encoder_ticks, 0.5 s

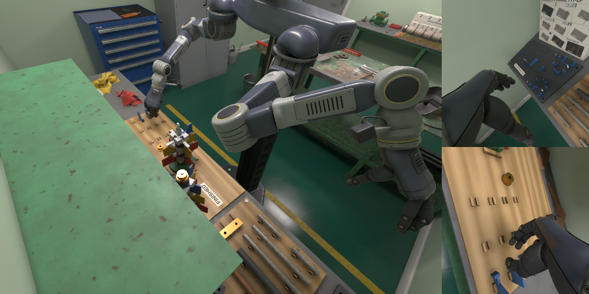R joints 84 69 -120 102 58 -38 -23, 405 -303 78, 7 -28 -96, 65 74 -17, 23, tips 15 28 124, 23 66 125, 6 66 125, -10 40 66, -21 39 60. L joints 28 86 57 105 -71 -93 -34, 179 619 423, 0 0 -100, 2 -100 0, 96, tips 15 12 123, 21 -106 124, 4 -106 125, -13 -107 122, -28 -104 102. Torso joints 733. Base. Camera 584 617 791, -38 -56 -74, -86 50 7
3009,2829,684,3213,2706,1615,1788,23,15,28,124,23,66,125,6,66,125,-10,40,66,-21,39,60,2362,3026,2701,3244,1237,991,1657,96,15,12,123,21,-106,124,4,-106,125,-13,-107,122,-28,-104,102,733,0,0,2048

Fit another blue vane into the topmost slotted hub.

2999,2765,838,3039,2784,1616,1976,23,15,28,124,23,66,125,6,66,125,-10,40,66,-21,39,60,2364,3029,2699,3243,1235,989,1656,96,15,12,123,21,-106,124,4,-106,125,-13,-107,122,-28,-104,102,731,0,0,2048
